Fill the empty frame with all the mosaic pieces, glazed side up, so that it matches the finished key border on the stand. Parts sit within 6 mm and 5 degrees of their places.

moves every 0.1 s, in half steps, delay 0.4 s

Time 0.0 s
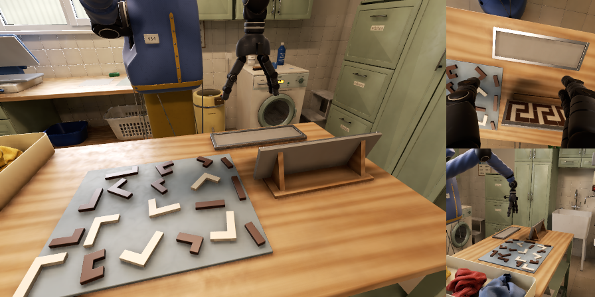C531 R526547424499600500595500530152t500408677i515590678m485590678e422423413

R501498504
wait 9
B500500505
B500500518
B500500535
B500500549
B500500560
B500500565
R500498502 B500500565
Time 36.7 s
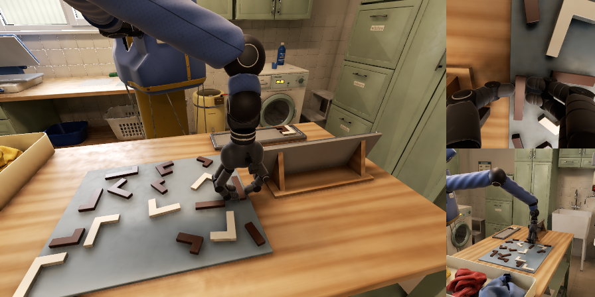C531 R514601357500600500402500479018t500479659i515520660m485520660e419463377

Rt500503498m500498498
Rt500503499m500498499
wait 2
R500494502
R500490502
R500484500
R498476498t500503498i500497499m500497499
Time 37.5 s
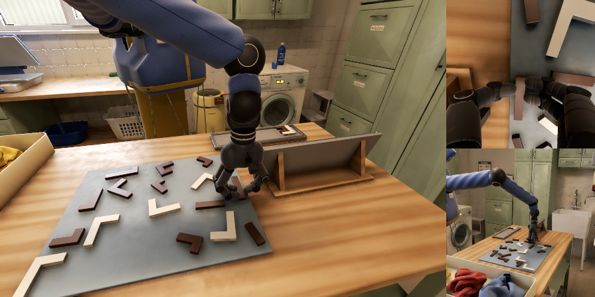C531 R514601357500600500402500479013t500481658i515517660m485516659e419463377

R494462487t500504498
R490446477i500496499
R492416471t500505498m500496499e493456509
R496390476
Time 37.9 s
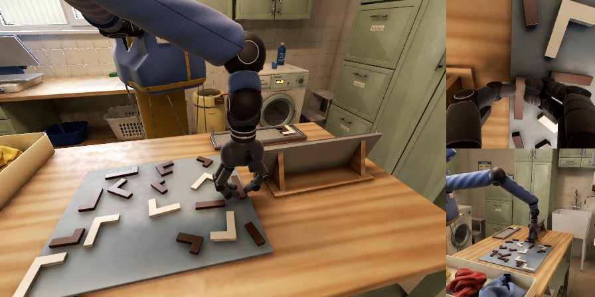C531 R514599356500600500402500479012t500482658i515516660m485516660e418462377

R519382503
R543388532
R567408557500498502500
R581424571
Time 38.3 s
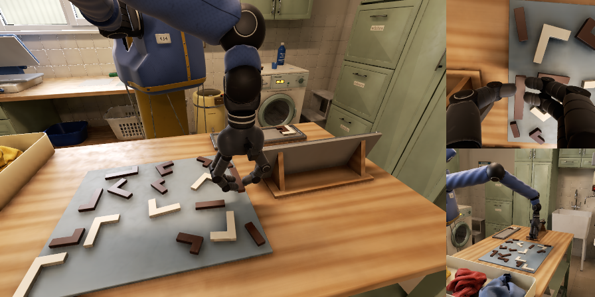C531 R512585350500600500402500479012t500482659i515516660m485516660e416455378

R587442580e576474535
R589450584e580478536
R588462586e580488536
R590468588
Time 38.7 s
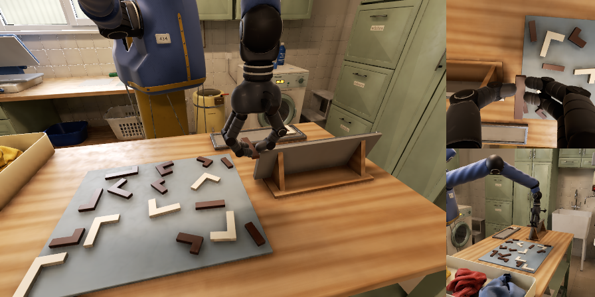C531 R523564358500600500402500478012t500482659i515516660m485516660e419443383

R589476594
R586484598
R580492601
R576500604
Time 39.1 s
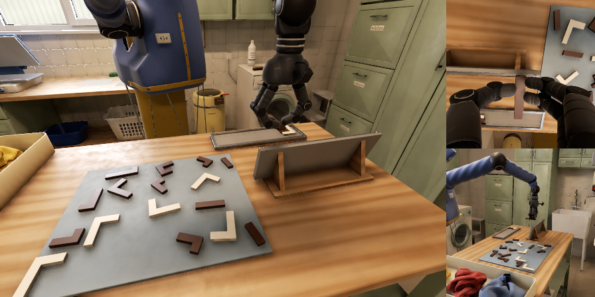C531 R542554375499600500402499478012t500482659i515516660m485516660e435437391

R573512608
R565522610
R555536609e566526539
R547550608
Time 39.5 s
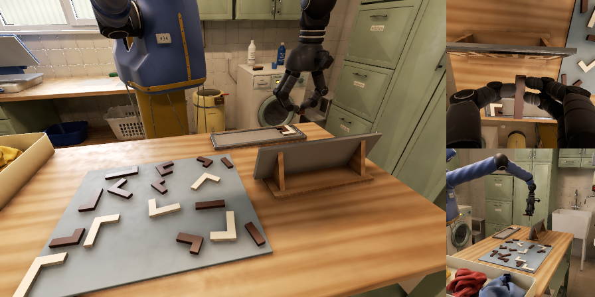C531 R560552396499600500402499478012t500482659i515516660m485516660e452437399

R538564604
R533576596
R530586589
R527592583
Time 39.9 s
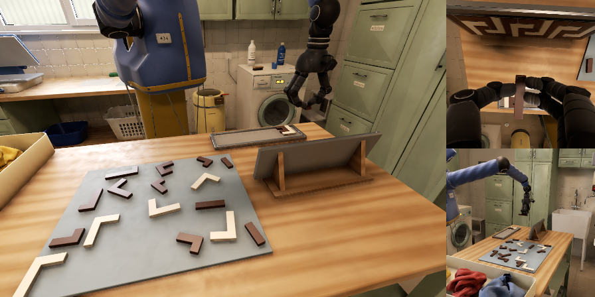C531 R574558419499600500402499478012t500482659i515516660m485516660e467440408

R522586567
R518576554
R512558537
R505542521
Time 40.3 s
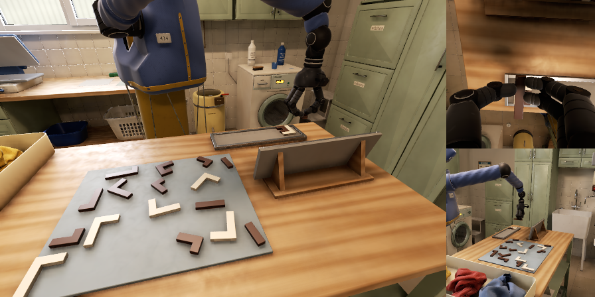C531 R581576439499600500402499478012t500482659i515516660m485516660e479451415

R500528510
R499516504
R500506502
hold
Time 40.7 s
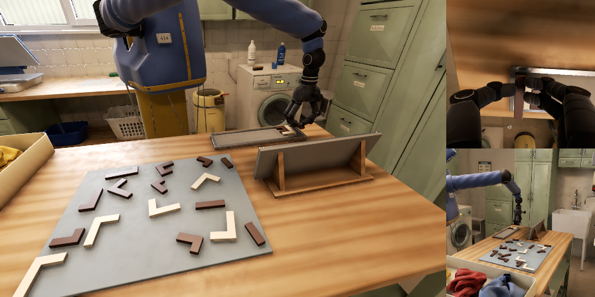C531 R584591449499600500402499478012t500482659i515516660m485516660e487463419

hold
hold
hold
R498498502
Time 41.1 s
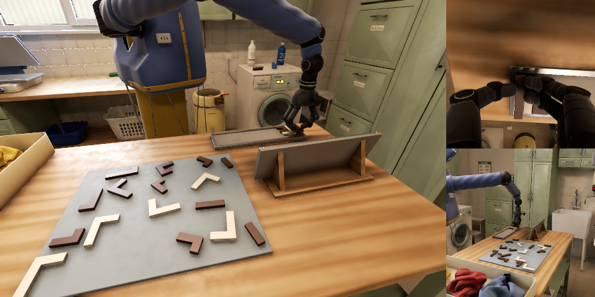C531 R584595450500600500402500478012t500482659i515516660m485516660e488466419

R496498503
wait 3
R500502502500498500500
R500504502
R498506502
R498506502
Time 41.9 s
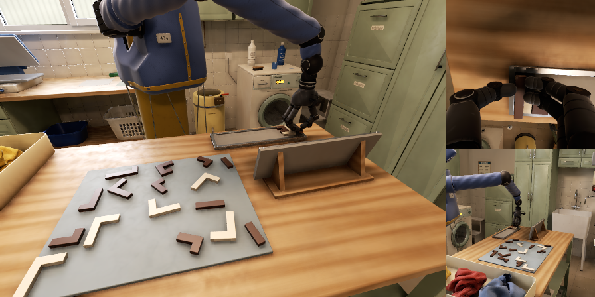C531 R584595450500600500402500478012t500482659i515516660m485516660e487466419

R498506502
R498504502
R498504502
R500504500
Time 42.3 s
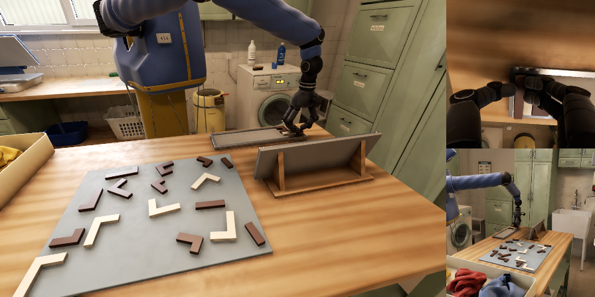C531 R584596450500600500403500477012t500482659i515516660m485516660e488467419

R500502500
hold
hold
Rt500504498i500497499m500497499
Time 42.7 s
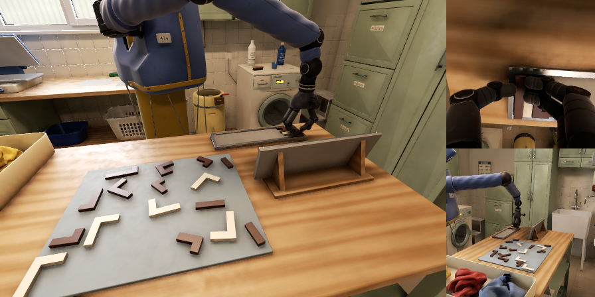C531 R584598450500600500403500477012t500482659i515516660m485516660e488468419

Rt500501499i500499499m500499499
Rt500499500i500501500m500501500
Rt500497500i500502500m500502500
Rt500496500i500504500m500504500
Rt500497500
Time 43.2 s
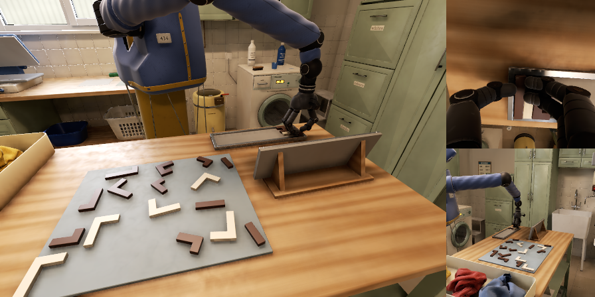C531 R584598450500600500403500477012t500482659i515516660m485516661e488468419

Rt500499500
hold
hold
hold
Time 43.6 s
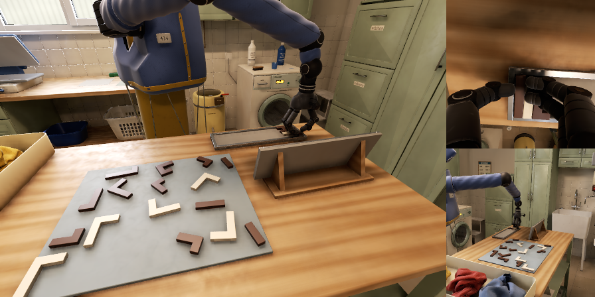C531 R584598450500600500403500477017t500479659i515519660m485518660e488468419

R492484499
R481472493
R456466478500496500500
R432468464500490502500
R407472449500484500500e426462438
R392478441502482500500e411464431
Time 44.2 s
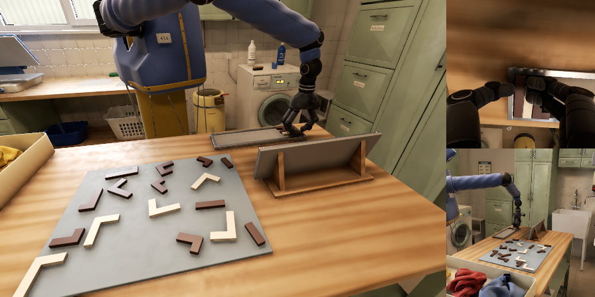C531 R583597450500600500403500477019t500478659i515520660m485520660e487468419

R385484436502480502500e402470430
R385488436500480502500e401474436
R385490436500480502500e400478440
R386492438500480502500e397480445
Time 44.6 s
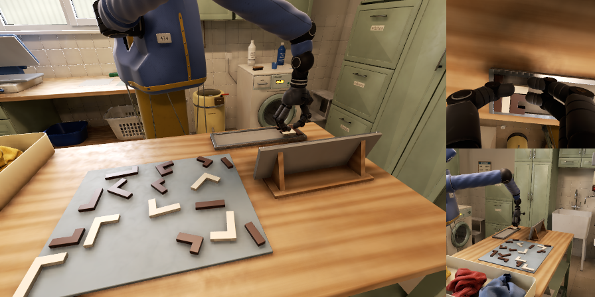C531 R570591442500600500404500471019t500478659i515520660m485520660e475460409

R386494438500480502500e397482451
R387494438500482502500e394482455
R385494436500482502500e391484460
R386496438500480502500e389486464
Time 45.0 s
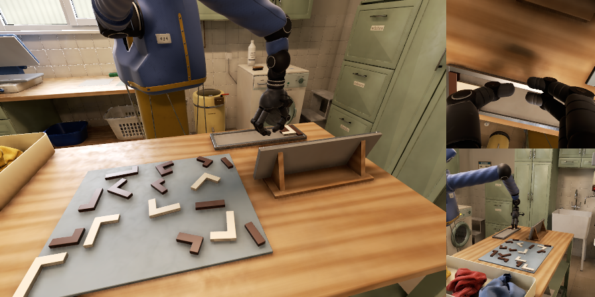C531 R545589428500600500410500457019t500478659i515520660m485520660e453453394

R385496436500480500500e384488469
R385496436498482500500e389490476
R387498438498482502500e390494480
R386498438500480502500e386496485
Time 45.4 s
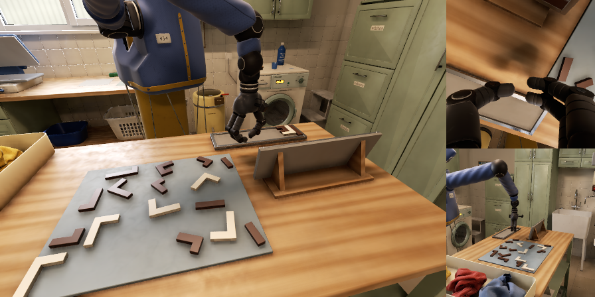C531 R520588414500600501417500445019t500478659i515520660m485520660e429448384

R385498436500480502500
R386498438500480502500
R387498438498480500500e385504499
R386500438498482500500e385502505
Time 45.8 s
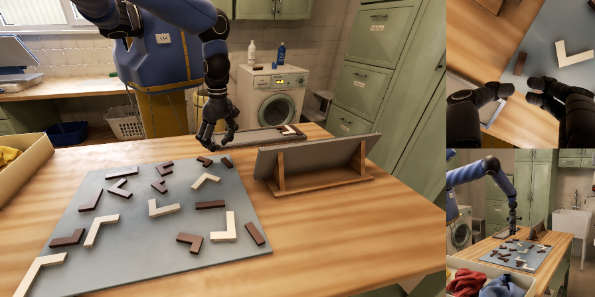C531 R495588400500600500426500433019t500478659i515520660m485520660e404445378

R385500436498482502500e386506509
R386502438500482502500e389514513
R385504436500480502500e389516517
R387506438498480502500e394522518
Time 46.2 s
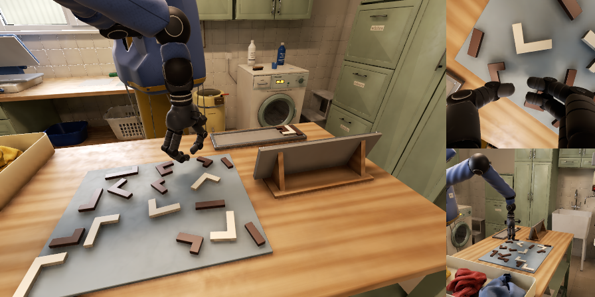C531 R470588386500600501437501422019t500478659i515520660m485520660e377445377

R401506446498482500500e395550516
R416508456498482502500e401578511
R436512467498486502500e425574509
R456512476498490502500e451554507
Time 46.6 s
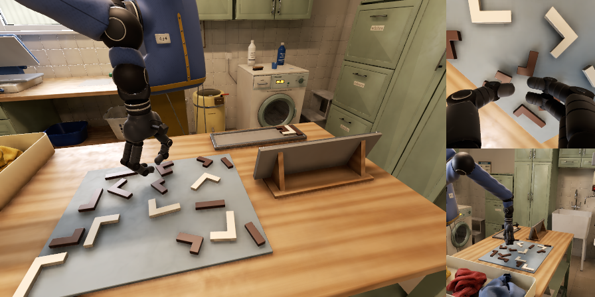C531 R445589372500600501449501414019t500478659i515520660m485520660e351447380

R478510489e474532504
R490510498
hold
hold
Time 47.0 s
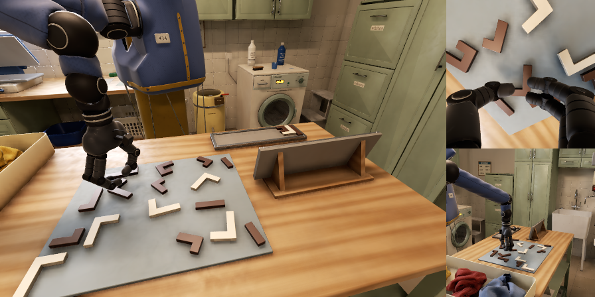C531 R427591361501600501460501408019t500478659i515520660m485520660e330459383

hold
hold
hold
R504496501
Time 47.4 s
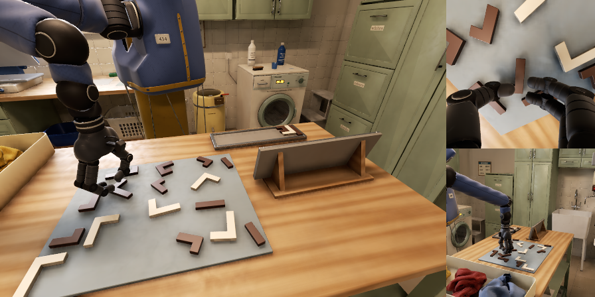C531 R423594359500600501462500407019t500478659i515520660m485520660e327464384

hold
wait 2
R501512506e493524497
R501526508e491540495
R499530506e497538494
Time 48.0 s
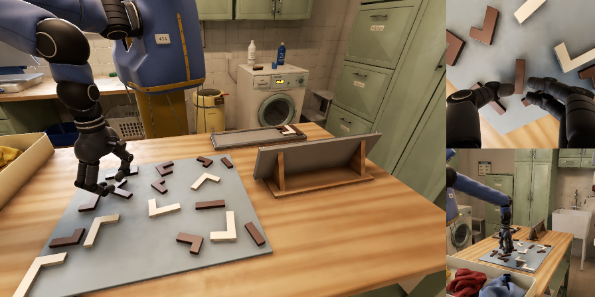C531 R424594359500600500462500407019t500478659i515520660m485520660e328463384

R500520502e501522496
R501512504e502510498
R501506504
hold
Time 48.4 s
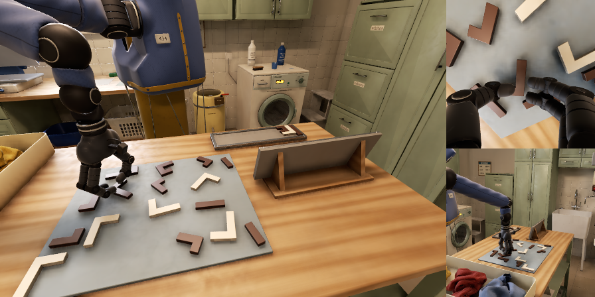C531 R424597360500600500462500407019t500478659i515520660m485520660e327467383

hold
Rt500505500i500496500m500495500
Rt500506500i500495500
Ri500495500m500495500
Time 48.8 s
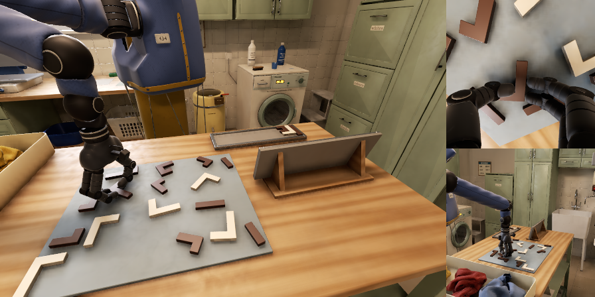C531 R424601360500600500462500407019t500478659i515520660m485520660e328470383

Rt500500499i500499499m500499499
Rt500501498i500498498m500498498
Rt500503498i500497498m500497498
Rt500503498i500498499
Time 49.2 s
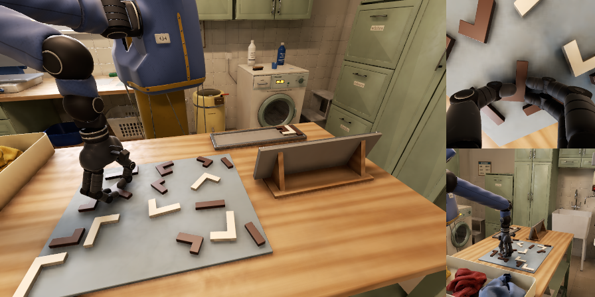C531 R424601360500600500462500407014t500481659i515518661m485517661e328470383

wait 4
R503492504
R505484505
R514474510500496500500
R525466516500494500500t500504498i500498499m500497499
R547464527500490500500i500497499
R569466540500488500500m500496498e554480482
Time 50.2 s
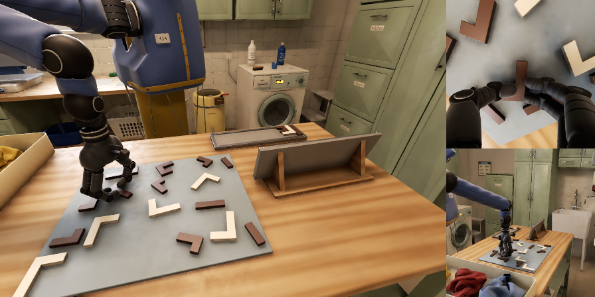C531 R424600360500600500462500408012t500482658i515517660m485516660e328470383

R593472553500488500500t500505498e581474476
R606476561500488500500e595478474
R613480566500488500500i500496499e603484474
R613484568500488500500e610484477
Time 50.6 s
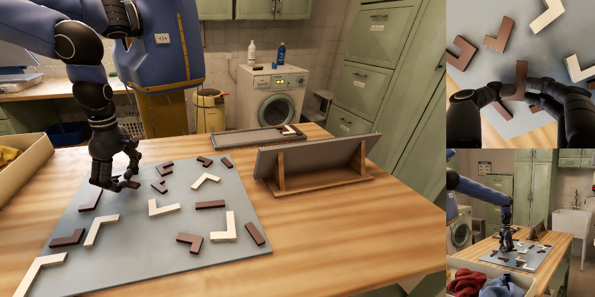C531 R431594364500600500467500405012t500482658i515517660m485516660e331467382

R611488568500486500500e615486483
R611490566500486498500e616490489
R613492566502488498500e616494493
R615490566502488498500
